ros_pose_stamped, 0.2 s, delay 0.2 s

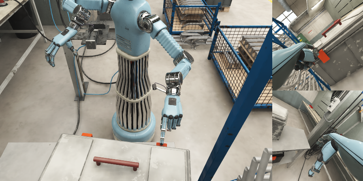R 592 87 411, 0 0 -100, 100 0 0, 108, tips 16 23 126, 25 155 127, 7 155 127, -11 156 122, -28 156 103. L 482 697 262, 21 15 -97, -78 -57 -26, 0, tips 35 -118 86, 32 -167 127, 6 -63 69, -9 -58 64, -21 -58 56. Camera 968 988 1012, -52 -52 -68, -70 71 0
right_pose: {position: {x: 0.5922, y: 0.0872, z: 0.4109}, orientation: {x: -0.707, y: -0.707, z: 0.001, w: 0.000}}
right_gripper: {position: 0.1080}
right_thumb: {thumb_x: 0.0161, thumb_y: 0.0228, thumb_z: 0.1263}
right_index: {index_x: 0.0249, index_y: 0.1553, index_z: 0.1273}
right_middle: {middle_x: 0.0065, middle_y: 0.1551, middle_z: 0.1273}
right_ring: {ring_x: -0.0114, ring_y: 0.1558, ring_z: 0.1225}
right_little: {little_x: -0.0280, little_y: 0.1559, little_z: 0.1030}
left_pose: {position: {x: 0.4817, y: 0.6970, z: 0.2620}, orientation: {x: -0.884, y: 0.450, z: -0.057, w: 0.116}}
left_gripper: {position: 0.0000}
left_thumb: {thumb_x: 0.0347, thumb_y: -0.1184, thumb_z: 0.0859}
left_index: {index_x: 0.0318, index_y: -0.1673, index_z: 0.1271}
left_middle: {middle_x: 0.0060, middle_y: -0.0626, middle_z: 0.0689}
left_ring: {ring_x: -0.0091, ring_y: -0.0575, ring_z: 0.0637}
left_little: {little_x: -0.0211, little_y: -0.0579, little_z: 0.0562}

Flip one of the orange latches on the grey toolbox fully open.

right_pose: {position: {x: 0.5919, y: 0.0868, z: 0.4111}, orientation: {x: -0.707, y: -0.707, z: 0.001, w: 0.000}}
left_pose: {position: {x: 0.4742, y: 0.6921, z: 0.2416}, orientation: {x: -0.884, y: 0.449, z: -0.058, w: 0.118}}
left_thumb: {thumb_x: 0.0346, thumb_y: -0.1184, thumb_z: 0.0859}
left_index: {index_x: 0.0321, index_y: -0.1662, index_z: 0.1274}
left_middle: {middle_x: 0.0060, middle_y: -0.0624, middle_z: 0.0690}
left_ring: {ring_x: -0.0093, ring_y: -0.0575, ring_z: 0.0638}
left_little: {little_x: -0.0205, little_y: -0.0578, little_z: 0.0563}
